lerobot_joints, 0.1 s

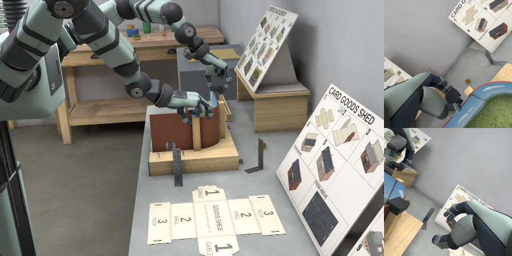R joints 140 25 21 126 11 40 -6, 544 -142 189, 36 28 -89, 93 -9 34, 44, tips 13 11 105, 20 67 106, 5 67 105, -8 33 55. L joints 116 15 68 77 63 6 -27, 625 78 214, 0 0 -100, -100 1 0, 25, tips 13 -19 105, 20 -58 105, 5 -57 105, -8 -36 47. Torso joints 782. Base. Camera 490 -1288 590, 3 94 -35, 100 -5 -5
{"right_j1.pos": 139.5, "right_j2.pos": 25.2, "right_j3.pos": 21.3, "right_j4.pos": 125.6, "right_j5.pos": 10.6, "right_j6.pos": 39.8, "right_j7.pos": -6.2, "right_grip.pos": 54, "right_thumb_x.pos": 12.9, "right_thumb_y.pos": 11.0, "right_thumb_z.pos": 104.8, "right_index_x.pos": 19.7, "right_index_y.pos": 67.3, "right_index_z.pos": 105.6, "right_middle_x.pos": 5.4, "right_middle_y.pos": 67.3, "right_middle_z.pos": 105.5, "right_ring_x.pos": -8.5, "right_ring_y.pos": 33.5, "right_ring_z.pos": 55.4, "left_j1.pos": 115.5, "left_j2.pos": 15.1, "left_j3.pos": 68.1, "left_j4.pos": 77.2, "left_j5.pos": 63.0, "left_j6.pos": 5.5, "left_j7.pos": -27.3, "left_grip.pos": 31, "left_thumb_x.pos": 12.8, "left_thumb_y.pos": -19.2, "left_thumb_z.pos": 104.5, "left_index_x.pos": 20.1, "left_index_y.pos": -57.5, "left_index_z.pos": 105.3, "left_middle_x.pos": 5.0, "left_middle_y.pos": -56.9, "left_middle_z.pos": 105.5, "left_ring_x.pos": -8.2, "left_ring_y.pos": -36.4, "left_ring_z.pos": 46.8, "t1.pos": 781.9, "forward.pos": 0.0, "left.pos": 0.0, "turn_left.pos": 0.0}

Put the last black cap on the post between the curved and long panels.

{"right_j1.pos": 139.5, "right_j2.pos": 25.1, "right_j3.pos": 21.4, "right_j4.pos": 125.6, "right_j5.pos": 10.7, "right_j6.pos": 39.8, "right_j7.pos": -6.1, "right_grip.pos": 55, "right_thumb_x.pos": 12.9, "right_thumb_y.pos": 11.1, "right_thumb_z.pos": 104.8, "right_index_x.pos": 19.7, "right_index_y.pos": 67.7, "right_index_z.pos": 105.6, "right_middle_x.pos": 5.4, "right_middle_y.pos": 66.7, "right_middle_z.pos": 105.4, "right_ring_x.pos": -8.5, "right_ring_y.pos": 33.4, "right_ring_z.pos": 55.4, "left_j1.pos": 114.4, "left_j2.pos": 11.0, "left_j3.pos": 67.8, "left_j4.pos": 74.2, "left_j5.pos": 62.9, "left_j6.pos": 5.8, "left_j7.pos": -25.5, "left_grip.pos": 13, "left_thumb_x.pos": 13.5, "left_thumb_y.pos": -30.4, "left_thumb_z.pos": 101.7, "left_index_x.pos": 19.1, "left_index_y.pos": -53.5, "left_index_z.pos": 104.4, "left_middle_x.pos": 5.4, "left_middle_y.pos": -50.2, "left_middle_z.pos": 103.4, "left_ring_x.pos": -8.2, "left_ring_y.pos": -36.0, "left_ring_z.pos": 46.8, "t1.pos": 781.8, "forward.pos": 0.0, "left.pos": 0.1, "turn_left.pos": 0.0}
